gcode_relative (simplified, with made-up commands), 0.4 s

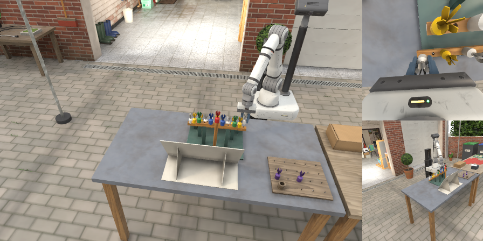R 406 -212 120, 12 0 -99, -6 -100 0, 25. Base. Camera 1704 -461 1126, -78 -10 -62, -12 99 -1

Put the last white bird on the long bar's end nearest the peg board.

G91 G1 X2.2 Y0.1 Z-28.3 A0.0 B0.0 C0.0 S17.4
